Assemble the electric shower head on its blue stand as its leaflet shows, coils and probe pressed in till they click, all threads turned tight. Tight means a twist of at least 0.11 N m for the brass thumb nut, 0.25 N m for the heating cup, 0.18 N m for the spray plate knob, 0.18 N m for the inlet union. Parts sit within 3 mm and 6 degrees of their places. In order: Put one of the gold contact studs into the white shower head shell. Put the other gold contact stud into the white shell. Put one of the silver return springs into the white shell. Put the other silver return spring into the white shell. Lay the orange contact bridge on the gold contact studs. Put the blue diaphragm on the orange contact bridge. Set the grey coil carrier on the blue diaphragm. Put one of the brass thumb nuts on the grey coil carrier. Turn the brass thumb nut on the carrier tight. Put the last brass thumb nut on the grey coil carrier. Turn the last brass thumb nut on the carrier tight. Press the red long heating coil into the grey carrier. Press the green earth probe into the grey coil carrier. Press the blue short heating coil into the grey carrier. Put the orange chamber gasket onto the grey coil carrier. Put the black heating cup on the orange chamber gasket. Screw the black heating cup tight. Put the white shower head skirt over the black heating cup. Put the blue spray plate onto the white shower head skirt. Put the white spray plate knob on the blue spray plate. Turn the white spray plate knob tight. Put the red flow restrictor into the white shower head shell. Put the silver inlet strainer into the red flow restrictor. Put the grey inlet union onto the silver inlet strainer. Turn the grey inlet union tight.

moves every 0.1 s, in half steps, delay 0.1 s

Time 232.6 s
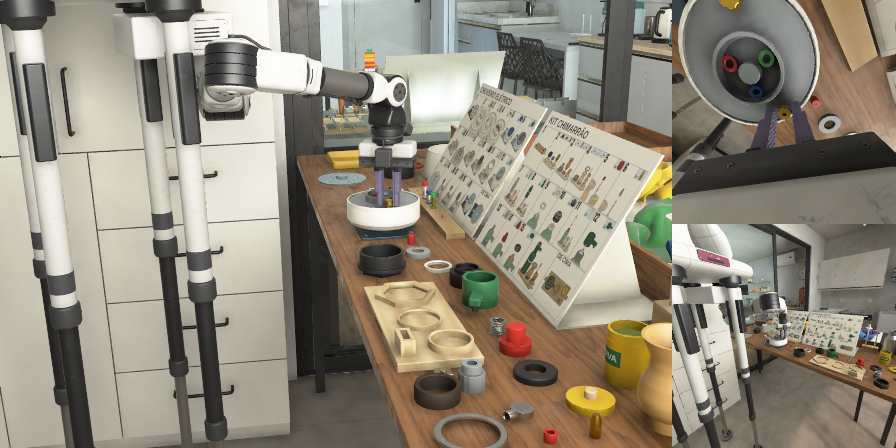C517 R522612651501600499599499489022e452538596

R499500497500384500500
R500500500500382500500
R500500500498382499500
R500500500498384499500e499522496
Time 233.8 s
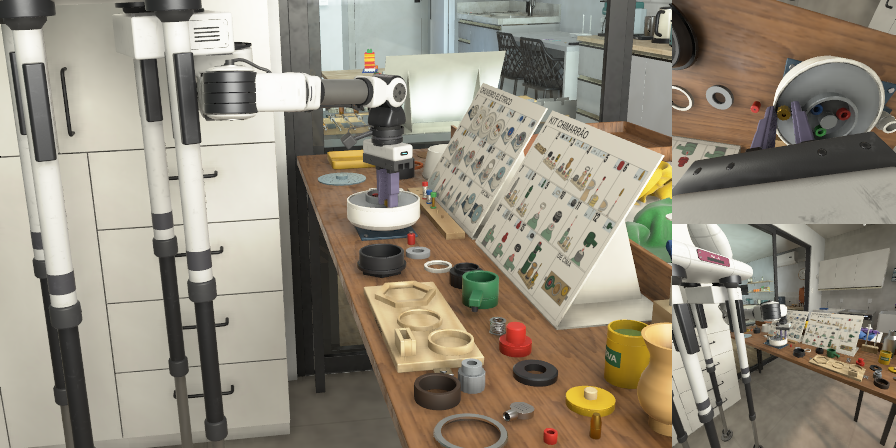C517 R522613651501600499430501571022e452547594

R500500500498384499500
R500500500500382500500
R500500500499382502500
R500500500499384502500e503512499
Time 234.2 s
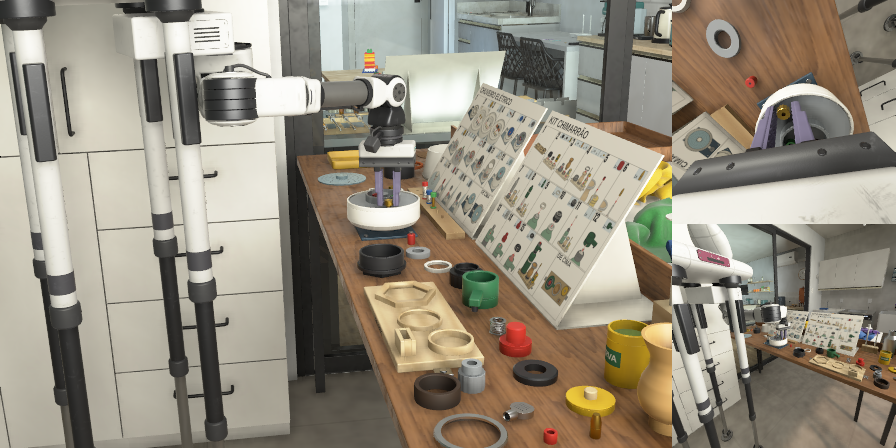C517 R522613651501600499400501497022e452549594

R500500500498384499500
R500500500500384500500
R500500500500382500500
R500500500499382502500
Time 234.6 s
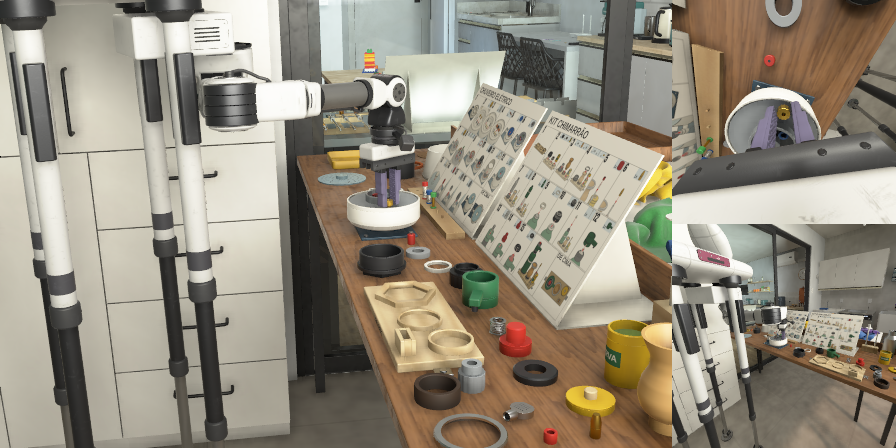C517 R522613650501600499433500425022e452551593

R500500500498384499500e502512501
R500500500498384499500
R500500500500386500500
R500500500499404502500
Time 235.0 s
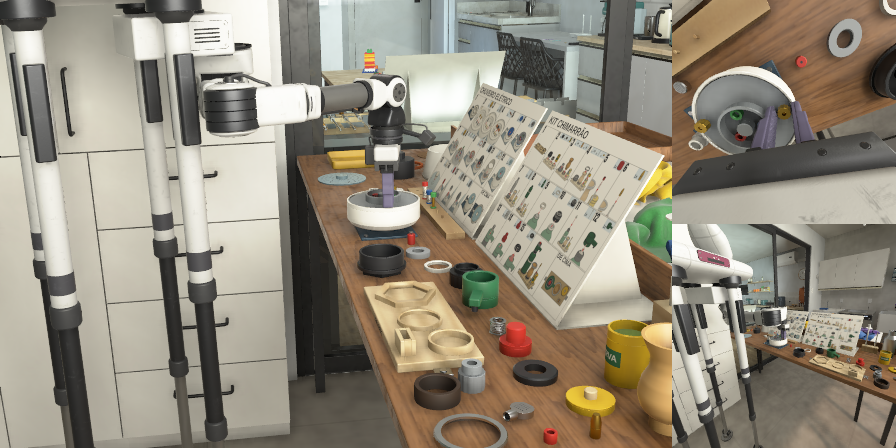C517 R522613651501600499509498400022e452553593

R500500500499430502500
R500500500500462500500
R500500500500486500500
hold
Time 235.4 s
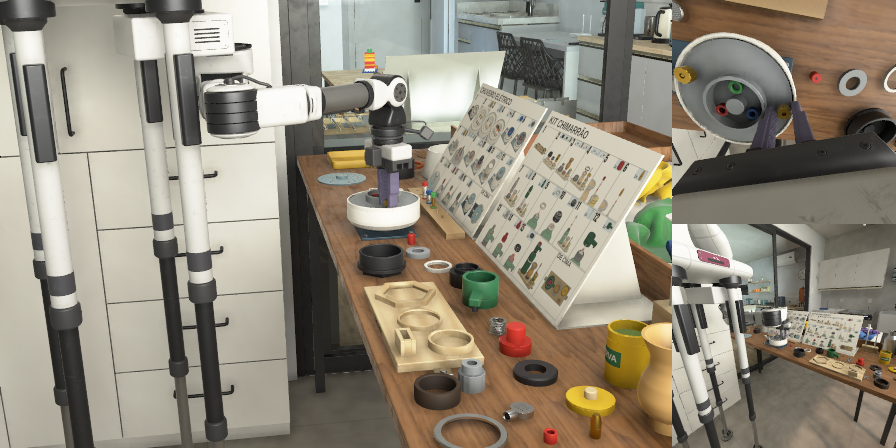C517 R522613650501600499550499413022e452553593

R500500500500500500486
hold
hold
hold
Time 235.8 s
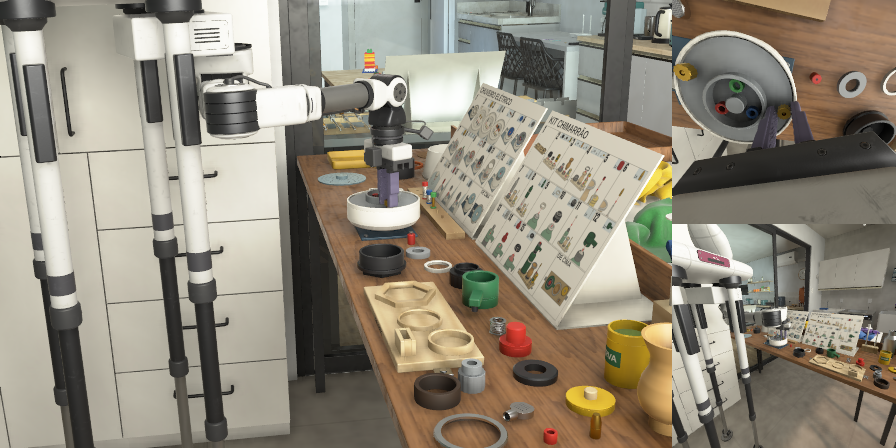C517 R522613650501600499550499413017e452553593

hold
hold
R500500500500524500500
R500500500500550500500
R500500500500580500500
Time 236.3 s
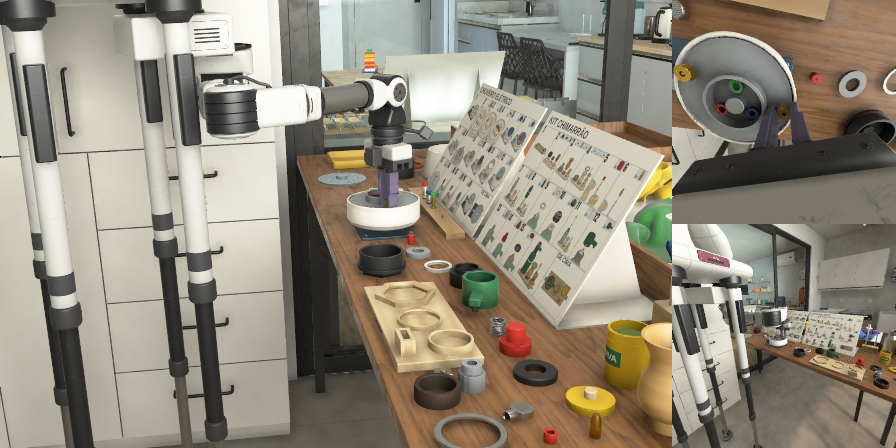C517 R522613650501600499541499409017e452553593

R500500500500602500500e502496501
R500500500500614500500
R500500500501616498500
R500500500501618498500
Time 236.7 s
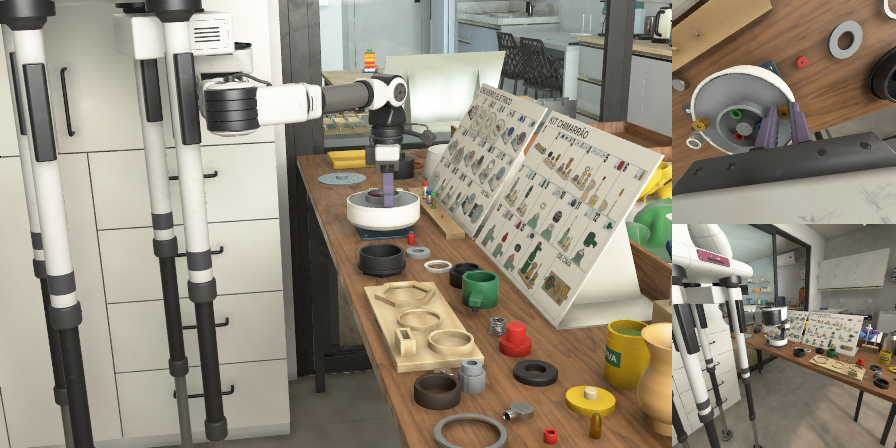C517 R522613651501600499471499404017e452551593

R500500500501618498500
R500500500502616501500
R500500500502616501500e500498500
R500500500501618498500
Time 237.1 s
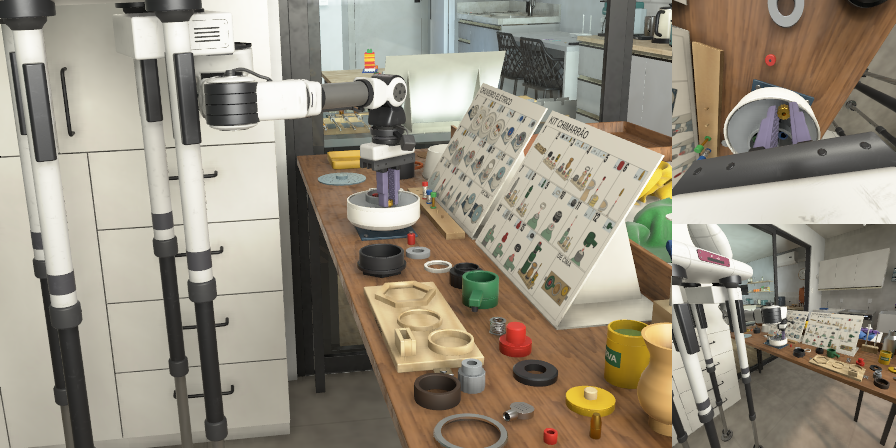C517 R522613651501600499411500455017e452550594

R500500500501618498500
R498500499501616498500
R498500499501616498500
R498500499500616500500
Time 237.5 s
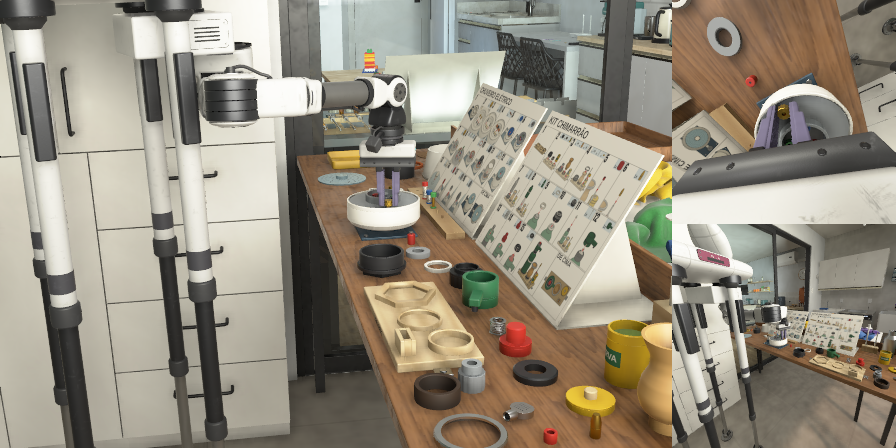C517 R522613651501600499406501535017e452548594

R498500499500618500500
R498500499500618500500
R498500499501616498500e497494501
R498500499501616498500
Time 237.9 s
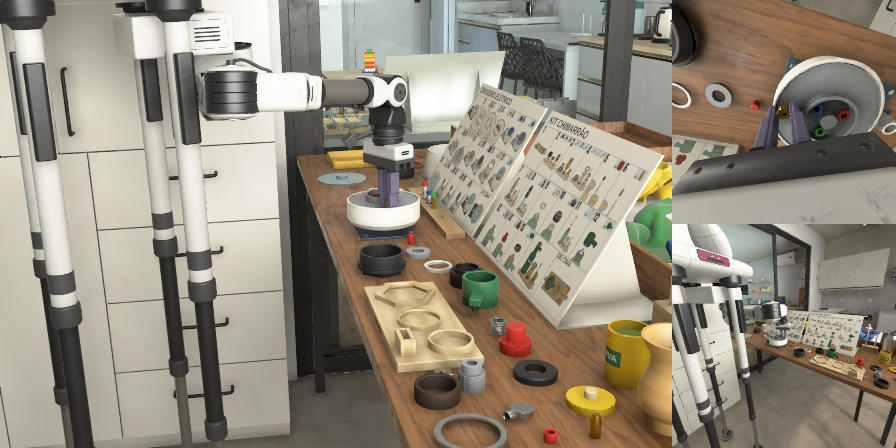C517 R522613651501600498462502593017e452545594

R498500499502618501500
R498500499502618501500
R498500499500616500500
R498500499500616500500
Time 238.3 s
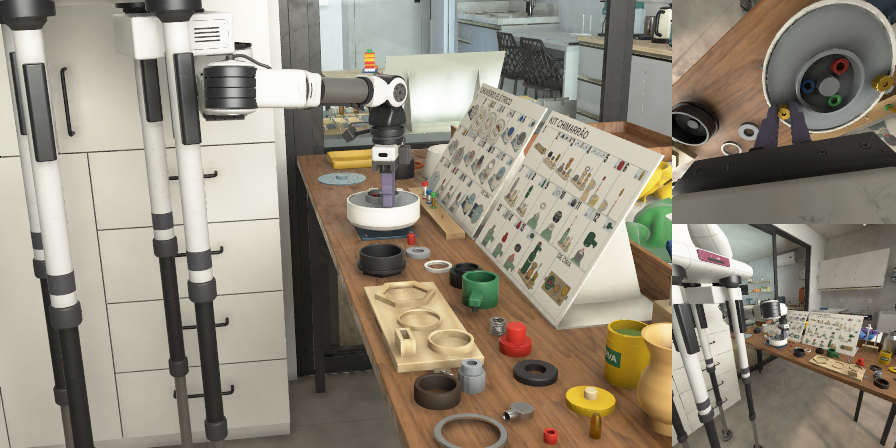C517 R522613651501600499542501591017e452542595

R498500499500616500500
R498500499502618501500
R498500499502618501500e499490502
R498500499500616500500
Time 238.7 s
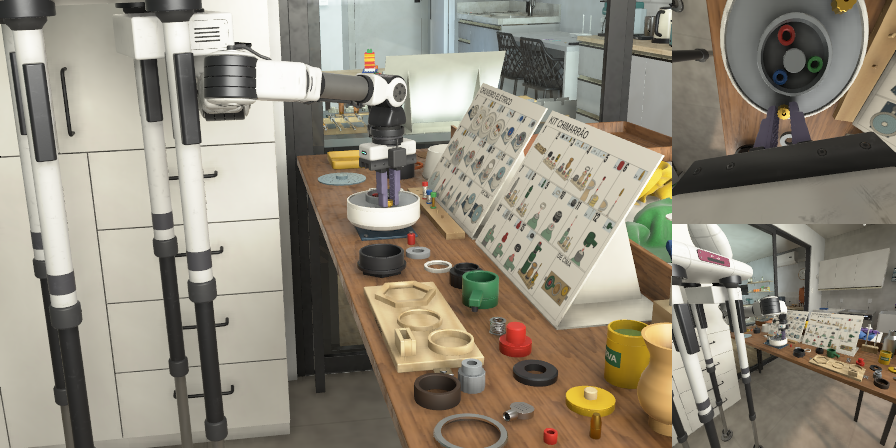C517 R522613651501600499595499531017e452539595

R498500499500612500500
R498500499500594500500
R498500499500572500510
R498500499500540500506
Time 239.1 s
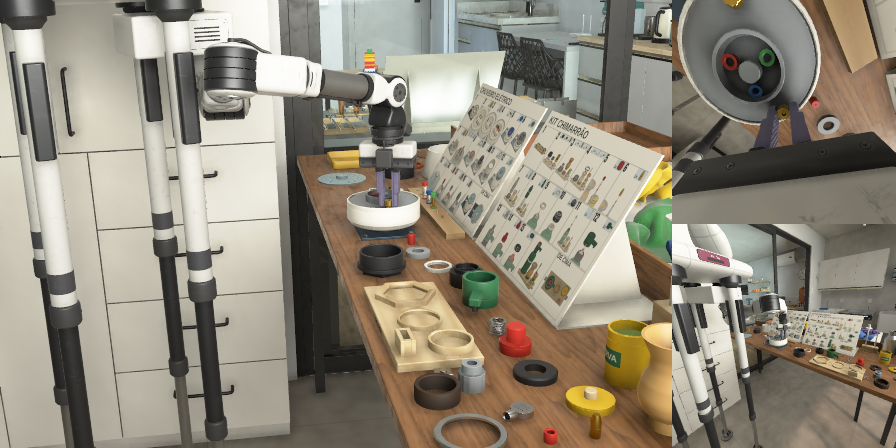C517 R522613651501600499592499461017e452536596

hold
hold
hold
hold
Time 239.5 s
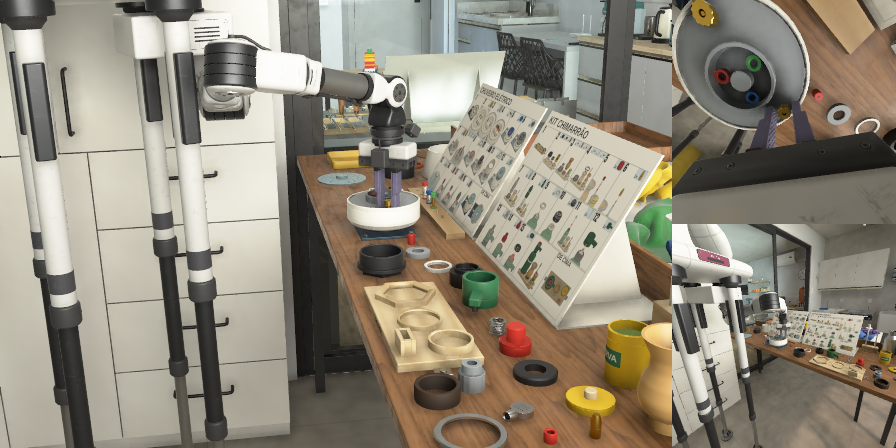C517 R522613650501600498587499450023e452535596

hold
hold
R502500501500476500500
R502500501500450500500
R500500500500418500500
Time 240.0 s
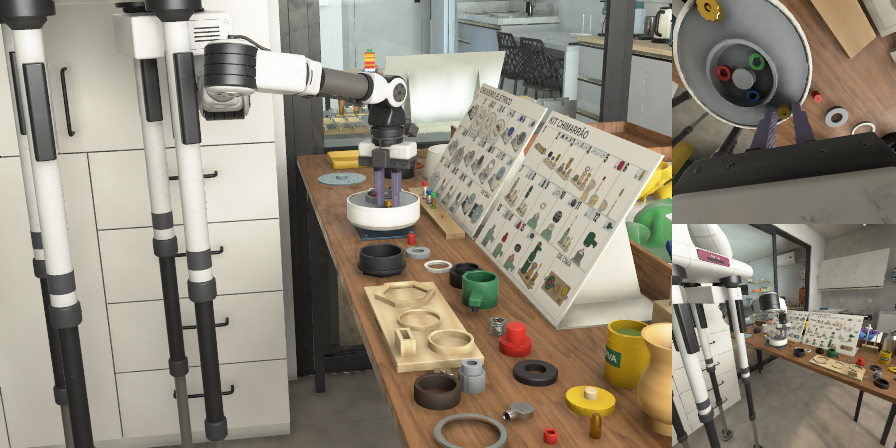C517 R522613651501600499594499465023e452536596

R500500500500398500500e499524496
R500500500500386500500
R500500500500384500500
R500500500500384500500
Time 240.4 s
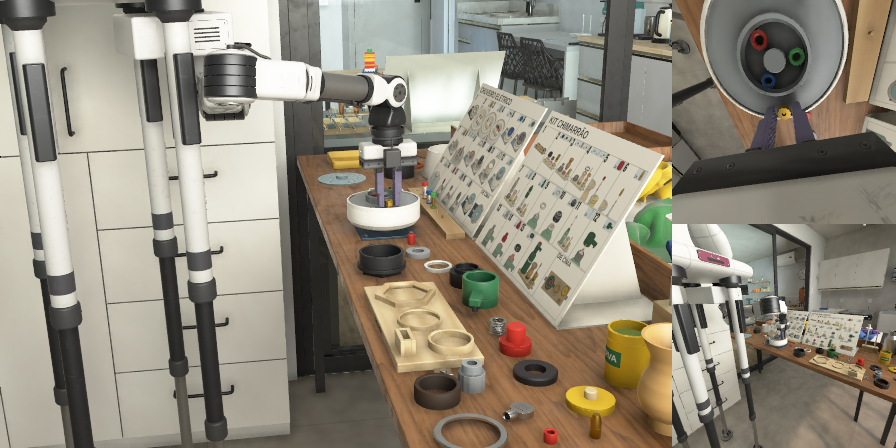C517 R522613650501600499592500539023e452540595

R500500500500384500500
R500500500498382499500
R500500500498382499500
R500500500500384500500e503520499
